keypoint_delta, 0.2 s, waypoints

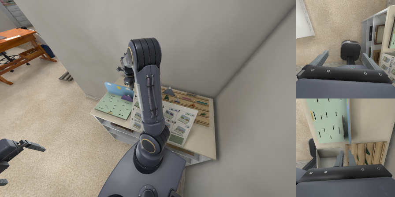R -123 553 542, 0 100 0, 34 0 94, 13. L -459 436 35, 0 100 0, 53 0 85, 110. Base. Head -58 52. Camera 1589, 0 78 62, 100 0 0

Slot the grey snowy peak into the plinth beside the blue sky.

R551499505502499499502499499 L500500500500500500500500500
